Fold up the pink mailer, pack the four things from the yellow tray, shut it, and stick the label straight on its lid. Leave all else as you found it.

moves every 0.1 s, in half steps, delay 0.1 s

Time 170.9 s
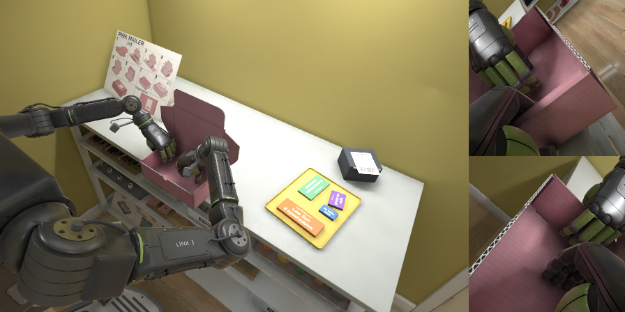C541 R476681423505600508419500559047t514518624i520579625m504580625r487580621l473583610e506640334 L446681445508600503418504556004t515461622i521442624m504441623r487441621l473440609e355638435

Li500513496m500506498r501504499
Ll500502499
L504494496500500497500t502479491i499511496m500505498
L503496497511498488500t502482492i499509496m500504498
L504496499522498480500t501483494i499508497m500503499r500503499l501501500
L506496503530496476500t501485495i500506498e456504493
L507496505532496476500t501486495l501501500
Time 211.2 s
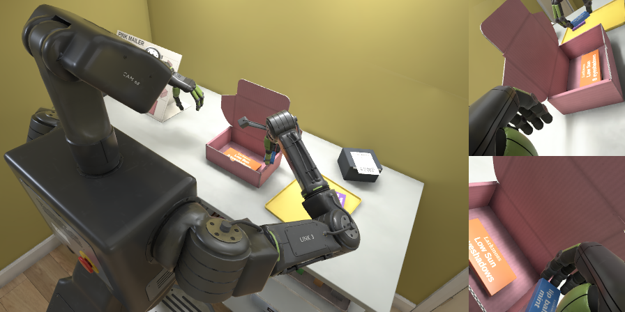C541 R541653428500600500527500596051t515512624i522577625m504577625r487574622l472590609e565630336 L469648486520598496404521518052t515487624i521420625m504420625r487419622l473417609e387620441

R447514552500538500500
R454520556500540500500e440498574
R461522555500536500500
R477512534501522499500
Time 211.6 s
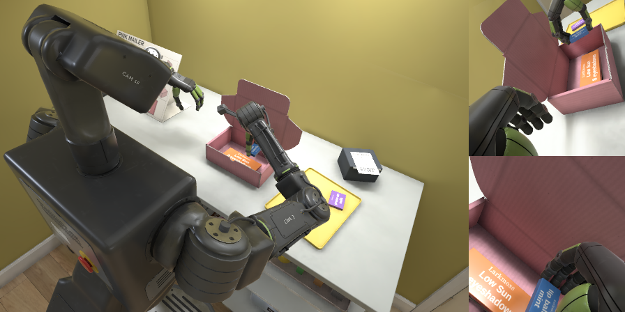C541 R530657440500600500553500585051t515512624i522577625m504577625r487574622l472590609e553631352 L469648486520598496404521518052t515487624i521420625m504420625r487419622l473417609e387620441

hold
hold
hold
R500498497
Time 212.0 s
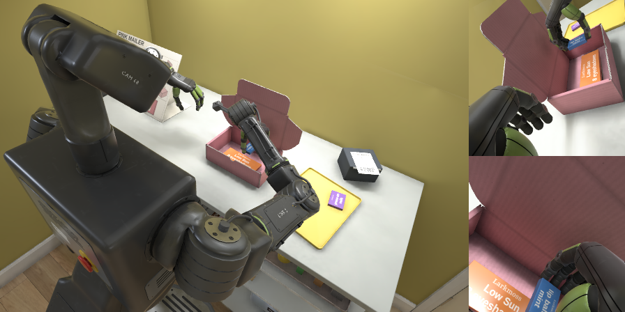C541 R528658443500600500559500581051t515512624i522577625m504577625r487574622l472590609e548631357 L469648486520598496404521518052t515487624i521420625m504420625r487419622l473417609e387620441

hold
R499514499
R500544497
R502566496
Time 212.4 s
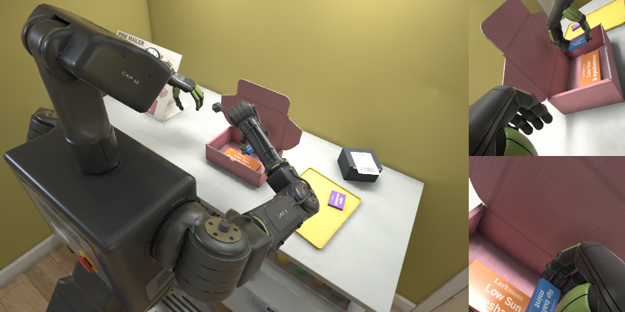C541 R528660443501600500558499581051t515512624i522577625m504577625r487574622l472590609e548632357 L469648486520598496404521518052t515487624i521420625m504420625r487419622l473417609e387620441

R502570496
R500558497
R500538497
R500516497t500506500i499496500m500498500r501499500
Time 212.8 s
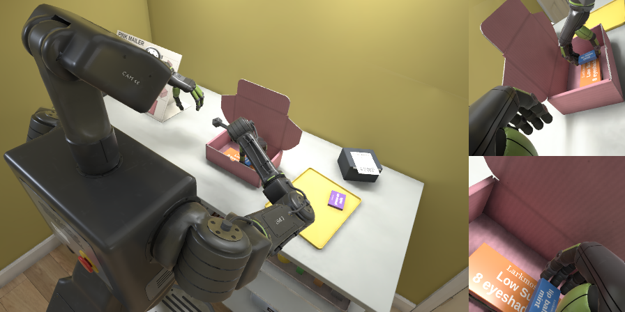C541 R528674443500600500558500581051t515512624i522577625m504577625r487574622l472590609e546638354 L469648486520598496404521518052t515487624i521420625m504420625r487419622l473417609e387620441

R500504497t501500500i500499500m500499500r500499500
Rt500498500i500502500m500502500r500502500l500502499
Rt500496500i500504500m500505500r500505500l500504498
R500498497t499494500i500509500m500510500r500508500l500506498
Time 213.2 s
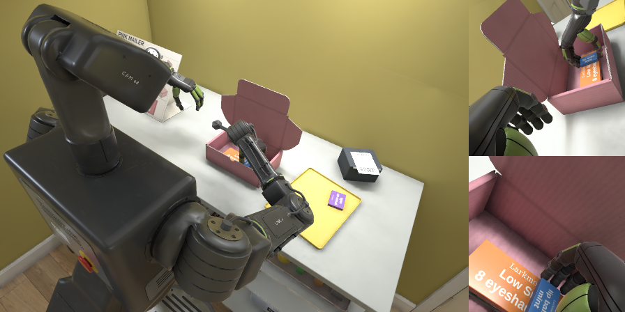C541 R528676443501600500558500581055t516509624i521579626m504578626r487575622l472590609e546639353 L469648486520598496404521518052t515487624i521420625m504420625r487419622l473417609e387620441

Rt499496500m500507500r500511500l500504499
Rt499500500r500508500l499500500
Rt500502500i500501500l500496502
Rl500496501
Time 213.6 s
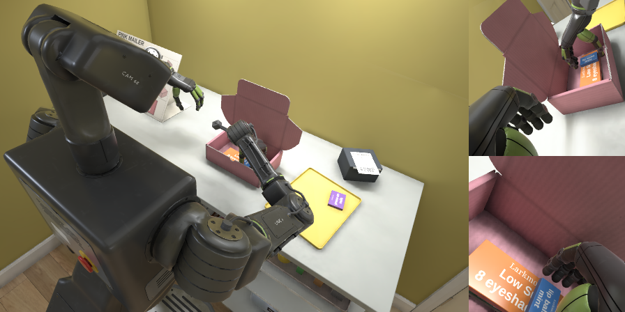C541 R528676443501600500558500581066t515506624i521587626m504586626r487587622l472592608e546639353 L469648486520598496404521518052t515487624i521420625m504420625r487419622l473417609e387620441

hold
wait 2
Rl499502499
R503498497
hold
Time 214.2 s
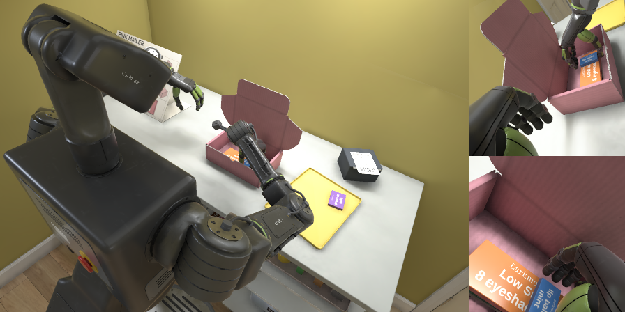C541 R528676443501600500558500581065t515507624i521587626m504586626r487587622l473585610e546639353 L469648486520598496404521518052t515487624i521420625m504420625r487419622l473417609e387620441

Rl500502499
hold
hold
R500452497e508476512
R502410493t500499500i500501500m500501500r500501500l498507498e516458518
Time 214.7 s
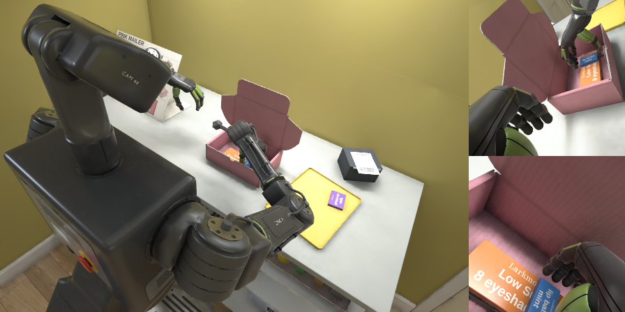C541 R528675443500600500558500581065t515507624i521587626m504586626r487587622l474583611e546639353 L469648486520598496404521518052t515487624i521420625m504420625r487419622l473417609e387620441

R512398475
R529416452499498501500t500498500i500502500m500503500r500502500l499506498
R551440434499496501500t500498500l499505498
R567466425500496500500t500497500i499503500m500503500r500503500l499506498
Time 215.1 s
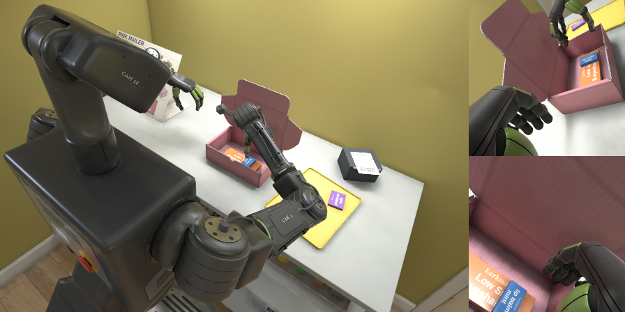C541 R532656437500600500558500582068t515506624i522588626m504588626r487589622l473586610e552632353 L469648486520598496404521518052t515487624i521420625m504420625r487419622l473417609e387620441

R578486425500496500500
R583494434499494501500t500497500i500503500m500503500r500503500l499506498e551494420
R589498440499494501500
R593502444500496500500t500497500i500503500m500503500r500503500l500505498
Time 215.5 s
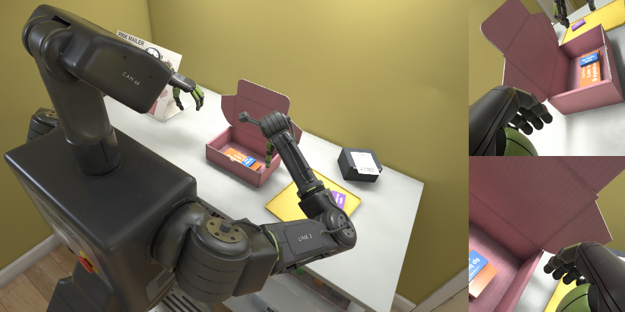C541 R549653422500600500555500584074t515503624i521591626m504591626r487592622l473591609e564631337 L469648486520598496404521518052t515487624i521420625m504420625r487419622l473417609e387620441

R597510452500496500500
R599516460500496500500t500497500i500503500m500503500r500503500l500504498
R601520464500496500500
R602522466500496500500t500497500i500503500m500503500r500503500l499505498
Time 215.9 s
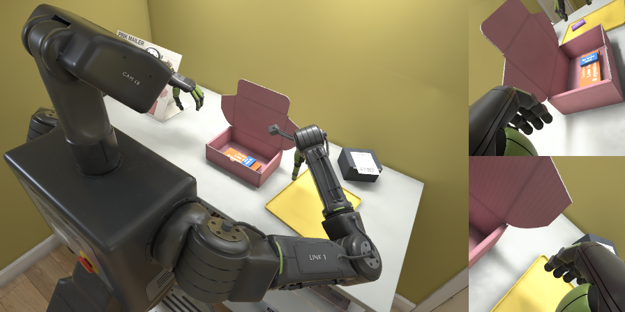C541 R570656412500600500552500586081t515499624i521595626m504594626r487595622l473593608e570630321 L469648486520598496404521518052t515487624i521420625m504420625r487419622l473417609e387620441

R600520467500496500500
R600520467501496499500t500497500i500503500m500503500r500503500l499505498
R600520467501494499500e508488468
R593520468e508488476
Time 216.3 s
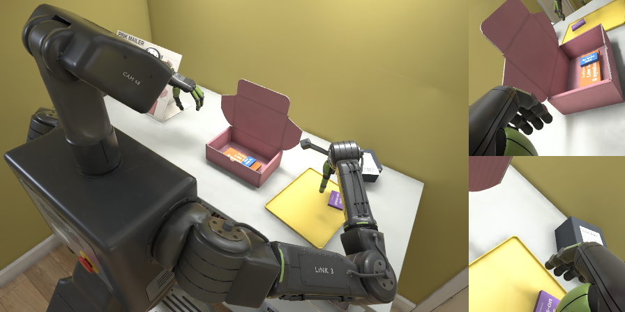C541 R591661406500600500549500587088t515496624i521598626m504598626r487598622l472599605e573629311 L469648486520598496404521518052t515487624i521420625m504420625r487419622l473417609e387620441

R557510480
R519504491
hold
hold
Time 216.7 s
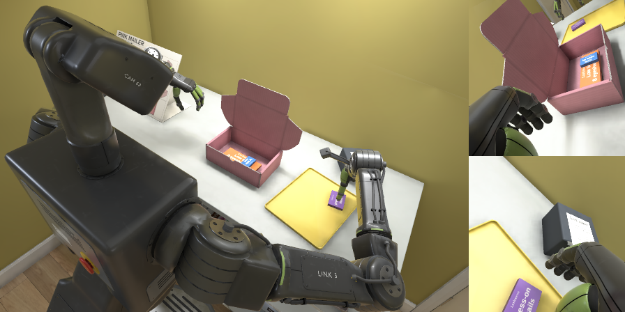C541 R602663402500600500548500588089t515495624i521599626m504598626r487599622l472599605e574627308 L469648486520598496404521518052t515487624i521420625m504420625r487419622l473417609e387621441

hold
R499498499
hold
R497498500
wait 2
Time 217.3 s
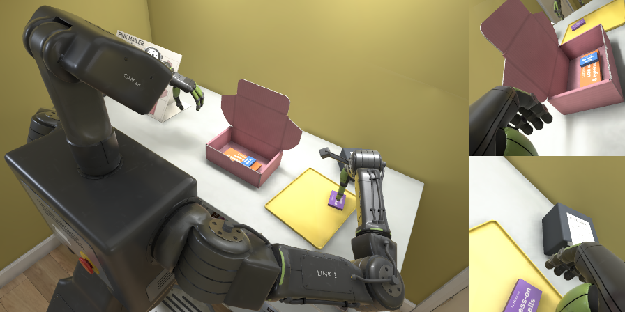C541 R602663402500600500548500588089t515495624i521599626m504598626r487599622l472599605e574627308 L469648486520598496404521518052t515487624i521420625m504420625r487419622l473417609e387621441

hold
R500528506
R502560511
R502578511
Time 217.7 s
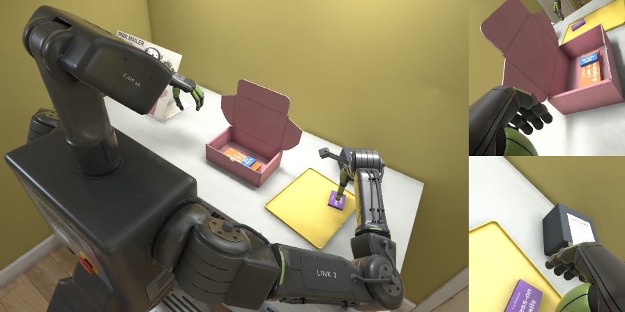C541 R602665403500600500548500588089t515495624i521599626m504598626r487599622l472599605e573628308 L469648486520598496404521518052t515487624i521420625m504420625r487419622l473417609e387620441

R501570507
R500550503
R499526499
R500508497
